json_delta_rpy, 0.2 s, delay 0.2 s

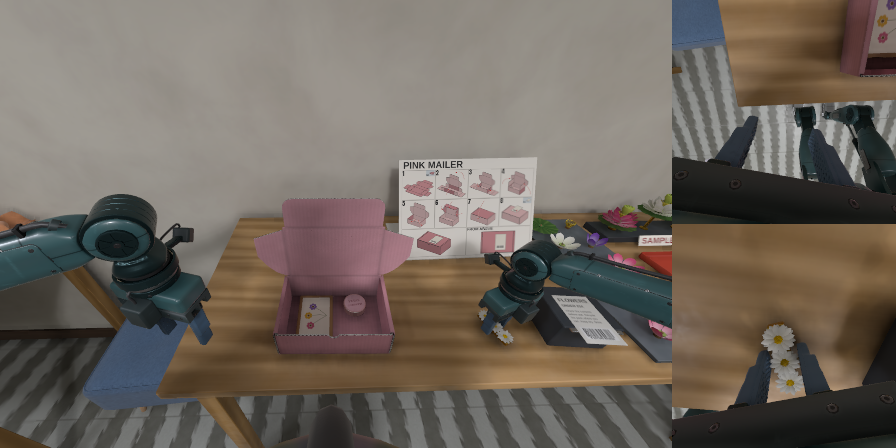R 438 -370 23, 0 0 -100, 34 -94 0, 31. L 346 239 174, -1 0 -100, -26 -96 0, 60. Base. Camera 117 -1 558, 80 -1 -60, -2 -100 0

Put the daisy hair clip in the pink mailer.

{"right": {"position": {"x": 0.1, "y": -0.1, "z": 27.2}, "grip": 0.18}}
